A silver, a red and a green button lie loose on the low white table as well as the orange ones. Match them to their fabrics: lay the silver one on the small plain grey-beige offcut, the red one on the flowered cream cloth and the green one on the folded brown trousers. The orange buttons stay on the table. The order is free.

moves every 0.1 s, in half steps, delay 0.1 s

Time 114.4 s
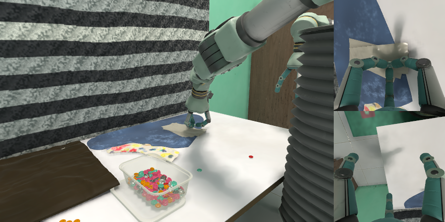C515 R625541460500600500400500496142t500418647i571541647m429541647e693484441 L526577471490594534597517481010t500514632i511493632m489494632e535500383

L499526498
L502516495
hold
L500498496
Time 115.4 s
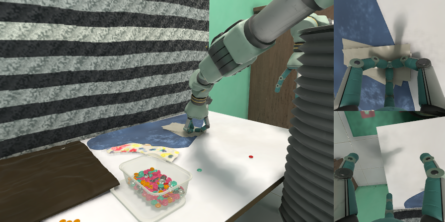C515 R625541460500600500400500496142t500418647i571541647m429541647e693484441 L526582471489593534597518481010t500514632i511493632m489494632e541501386

Lt500503501i504498501m496498501
Lt500503501i504498501m496498501
hold
Lt500501500
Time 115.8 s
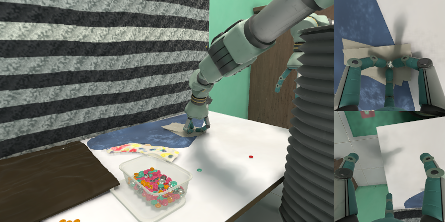C515 R625541460500600500400500496142t500418647i571541647m429541647e693484441 L526582471489593534597518481017t500517633i515492633m486492632e541501386

hold
hold
hold
L502496495
L503496492
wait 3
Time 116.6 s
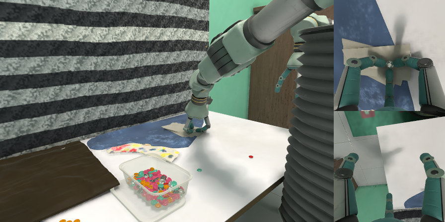C515 R625541460500600500400500496142t500418647i571541647m429541647e693484441 L526582471489593534597518481018t500517633i515491633m485491632e540502385

L501486497t500502500i502499500m498499500
L502472495t500503500i503498500m496498500
L505452491t500503500
L512442479497500499500m498499500
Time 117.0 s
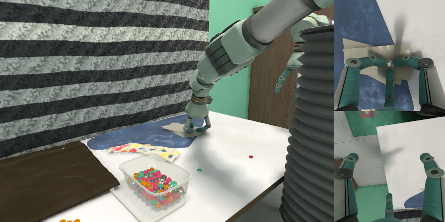C515 R625541460500600500400500496142t500418647i571541647m429541647e693484441 L526580471489593534597518481022t500519633i517491633m484491632e539501384

L528444456490502498500
L545454432480506494500
L559470410474508492500
L568482400472510493500
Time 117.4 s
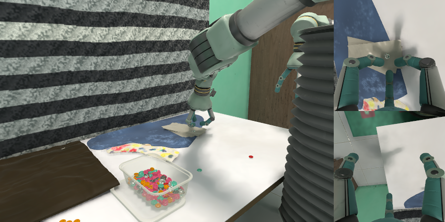C515 R625541460500600500400500496142t500418647i571541647m429541647e693484441 L530572465490595530597516480025t500521633i518490633m482490632e527499379

L573494393477510493500
L573496393482512495500
L574498390488512497500
L572498391488514499500e471514463
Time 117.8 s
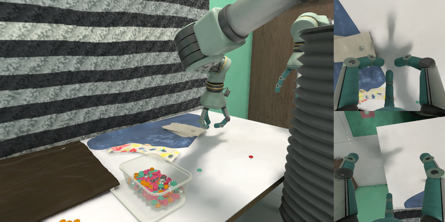C515 R625541460500600500400500496142t500418647i571541647m429541647e693484441 L542570447495598517596510472025t500521633i518490633m482490632e519497373

L575500392486512498500
L572500395482512495500
L569502401482510495500
L562508407485510496500
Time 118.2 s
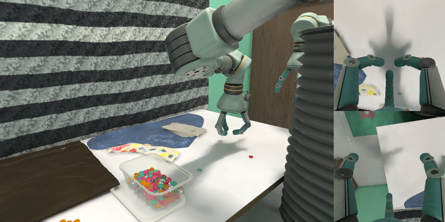C515 R625541460500600500400500496142t500418647i571541647m429541647e693484441 L554570429497599510593506465025t500521633i518490633m482490632e514499367

L554516422488508497500
L543522436490506498500
L530524455492502497500
L521520470495502498500
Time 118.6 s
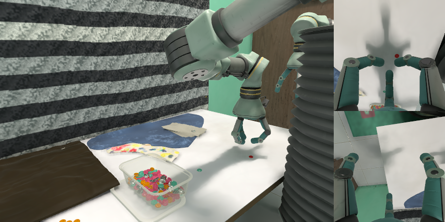C515 R625541460500600500400500496142t500418647i571541647m429541647e693484441 L564573414499600503591502459025t500521633i518490633m482490632e514501365

L512514483
hold
hold
hold
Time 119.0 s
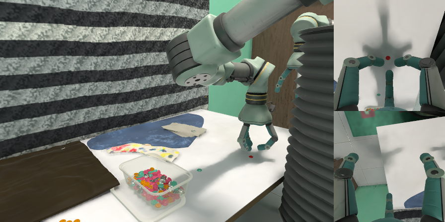C515 R625541460500600500400500496142t500418647i571541647m429541647e693484441 L567576410500600500591500459025t500521633i518490633m482490632e515503364

hold
hold
L498498501
L499498503
L499498503
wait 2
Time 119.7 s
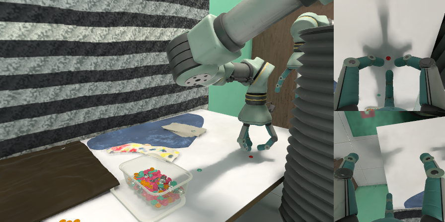C515 R625541460500600500400500496142t500418647i571541647m429541647e693484441 L566576411500600500591500459025t500521633i518490633m482490632e515503365

hold
L500510500
L500522500e506504504
L499534498e510508502
L500536500
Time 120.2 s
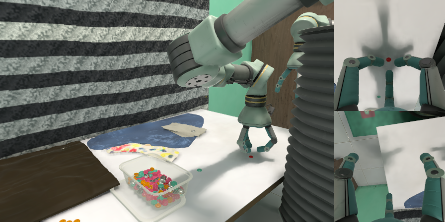C515 R625541460500600500400500496142t500418647i571541647m429541647e693484441 L566578411500600500591500459025t500521633i518490633m482490632e515504365

L500530500
L499524498
L499514498
hold
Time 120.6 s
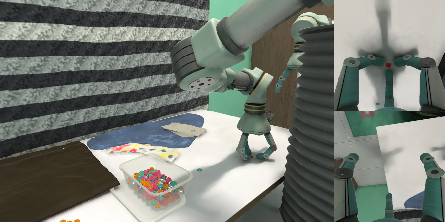C515 R625541460500600500400500496142t500418647i571541647m429541647e693484441 L566584411500600500591500459025t500521633i518490633m482490632e517506364

hold
hold
Lt500495500i496502500m504502500
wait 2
Lt500497501i496502501m504502501
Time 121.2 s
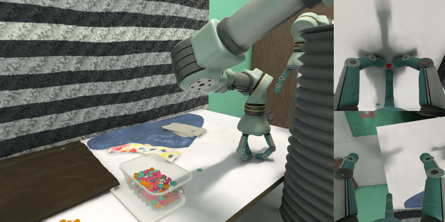C515 R625541460500600500400500496142t500418647i571541647m429541647e693484441 L566584411500600500591500459019t500517632i515491632m484491632e517506364

Lt500497501i497502501
Lt500497501i497502501m503502501
Lt500496500i496502500m504502500
Lt500496500i496502500m504502500
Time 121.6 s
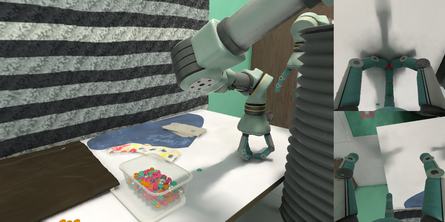C515 R625541460500600500400500496142t500418647i571541647m429541647e693484441 L566584411500600500591500459010t500513632i511493632m488493632e517506364

Lt500501500i500500501m500500501
Lt500499499i497502498m503502498
Lt500498498i496503497m504503497
Li496502497m504502497
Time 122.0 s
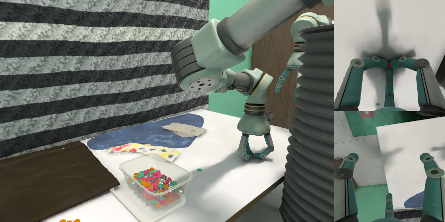C515 R625541460500600500400500496142t500418647i571541647m429541647e693484441 L566584411500600500591500459008t500512632i510494632m489494632e517506364

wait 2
L499494498
L499486498
L499478498
L497468499
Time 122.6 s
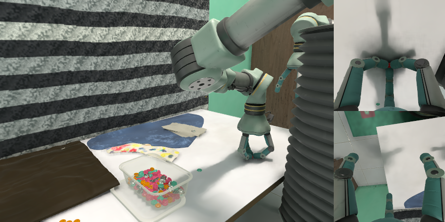C515 R625541460500600500400500496142t500418647i571541647m429541647e693484441 L566584411500600500591500459006t500511632i510494632m490494632e517506364

L491454500500498500500
L481442502500494500500
L452440507500490500500
L423448510500484500500
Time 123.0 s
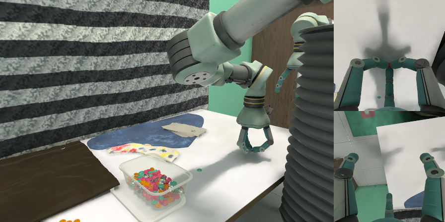C515 R625541460500600500400500496142t500418647i571541647m429541647e693484441 L565577411500600500591500460006t500511632i510494632m490494632e514502365

L394466514500476500500
L382480516500472500500
L375492517500468500500e465488459
L373496518500466500500e471492461
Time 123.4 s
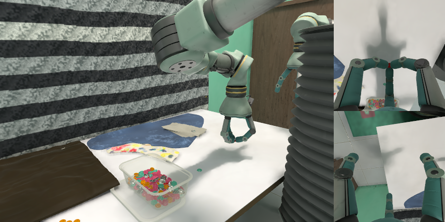C515 R625541460500600500400500496142t500418647i571541647m429541647e693484441 L550570414500600500596500471006t500511632i510494632m490494632e507495360

L373498518500464500500e477496465
L373498518501466502500
L373498518501468502500
L375498517501470502500
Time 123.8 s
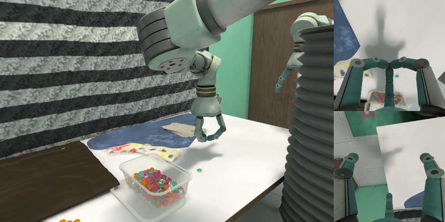C515 R625541460500600500400500496142t500418647i571541647m429541647e693484441 L528570417501600500600499491006t500511632i510494632m490494632e502494353

L380502517500474500500
L386510516500478500500
L404528512
L429542509
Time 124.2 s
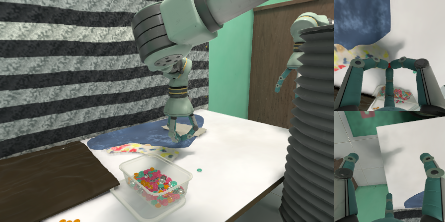C515 R625541460500600500400500496142t500418647i571541647m429541647e693484441 L507571420501600500600499507006t500511632i510494632m490494632e501492352

L460550504
L481546502501500502500
L496536500
L500528500
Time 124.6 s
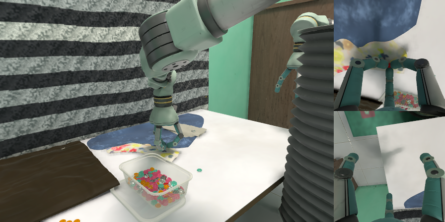C515 R625541460500600500400500496142t500418647i571541647m429541647e693484441 L497579421501600500600499510006t500511632i510494632m490494632e504495355

L501514497
L502506499
hold
hold
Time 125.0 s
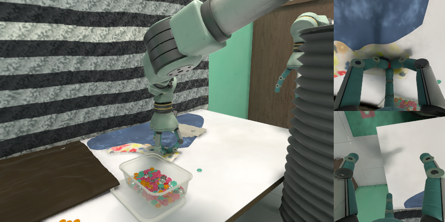C515 R625541460500600500400500496142t500418647i571541647m429541647e693484441 L497583421500600500599500510006t500511632i510494632m490494632e505498356

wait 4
L502496499
hold
hold
hold
Lt500501500i500500499m501500500
Lt500504501i503498501m498498501
Lt500505501i504498501m496498501
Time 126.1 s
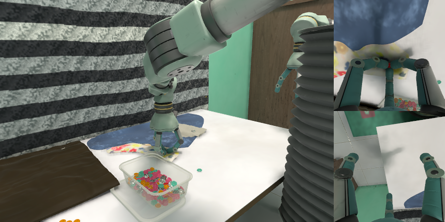C515 R625541460500600500400500496142t500418647i571541647m429541647e693484441 L497583421500600500599500510007t500511632i510495632m490494632e505498356

Lm496498501
hold
Li501499500
hold
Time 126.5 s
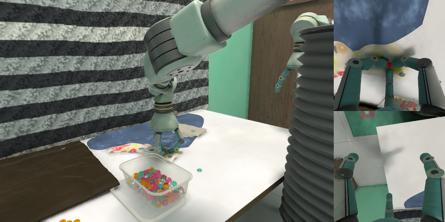C515 R625541460500600500400500496142t500418647i571541647m429541647e693484441 L497583421500600500599500510016t500516633i514492632m486492633e505498356

hold
L501486497t500505500i505497500m496497500
L501472497
L501450497
L505434496m498499500
L516416482
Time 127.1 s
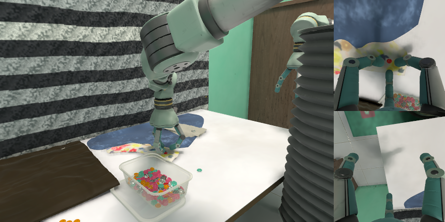C515 R625541460500600500400500496142t500418647i571541647m429541647e693484441 L497578421500600500599500510025t500521633i518489632m482490633e504496355

L532410465500502500500
L553424440e458470438
L573448419500504500500
L585476405
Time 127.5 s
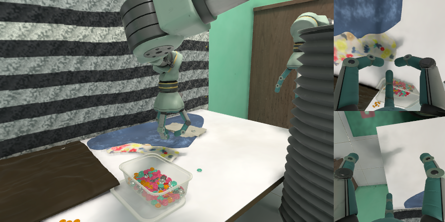C515 R625541460500600500400500496142t500418647i571541647m429541647e693484441 L503565415499600501600501509026t500521633i519489632m482489633e497488348

L589492403499504498500
L583512408
L573530419499504498500
L552546442
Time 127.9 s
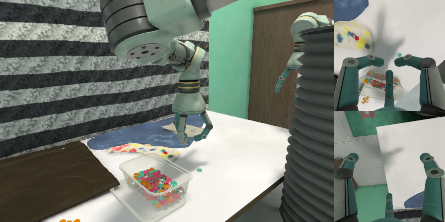C515 R625541460500600500400500496142t500418647i571541647m429541647e693484441 L517564399500600501600500507026t500521633i519489632m482489633e492488336

L534556464
L516552483
L506542493
L502524499
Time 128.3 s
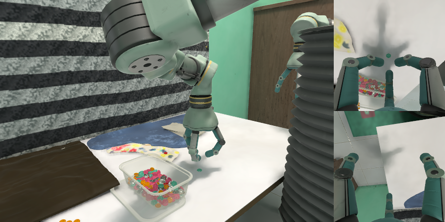C515 R625541460500600500400500496142t500418647i571541647m429541647e693484441 L523573392500600500600500506026t500521633i519489632m482489633e493493332

L500510500
hold
hold
hold
L500510500
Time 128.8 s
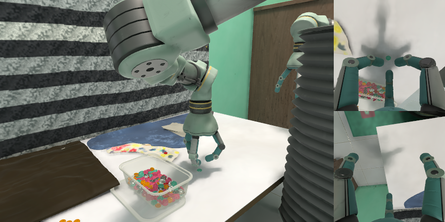C515 R625541460500600500400500496142t500418647i571541647m429541647e693484441 L523576392500600500600500506026t500521633i519489632m482489633e494495332

L500522500
L500534500
L500534500
L500530500
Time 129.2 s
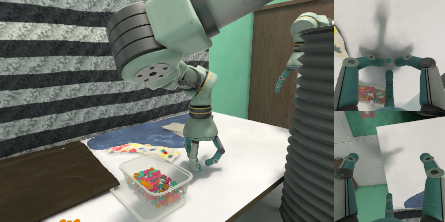C515 R625541460500600500400500496142t500418647i571541647m429541647e693484441 L523580393500600500600500506026t500521633i519489632m482489633e495497332

L499522498
L500512500
L500504500
hold
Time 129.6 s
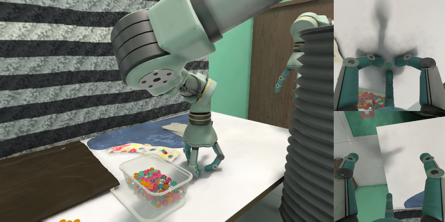C515 R625541460500600500400500496142t500418647i571541647m429541647e693484441 L523584393500600500600500506026t500521632i519489632m482490632e496499332

hold
Lt500495500i496502500m504502500
hold
Lt500495500
Lt500497501i496502501m504502501
Lt500497501i496502501m504502501
